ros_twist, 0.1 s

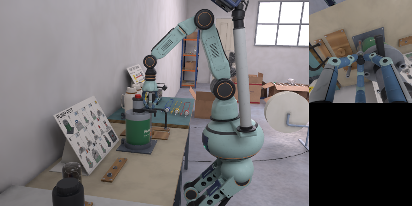R 360 0 219, -1 2 -100, 84 54 0, 16, tips 0 -16 146, 14 8 146, -13 8 146. Base. Camera 318 1403 582, 1 -97 -24, -100 -2 2

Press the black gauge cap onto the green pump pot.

twist: {linear: {x: 0.000, y: -0.001, z: -0.028}, angular: {x: 0.00, y: 0.05, z: 0.00}}
gripper: {position: 0.001}
thumb: {thumb_x: 0.000, thumb_y: 0.000, thumb_z: 0.000}
index: {index_x: 0.000, index_y: 0.000, index_z: 0.000}
middle: {middle_x: 0.000, middle_y: 0.000, middle_z: 0.000}
cmd_vel: {linear: {x: 0.000, y: 0.000}, angular: {z: 0.00}}
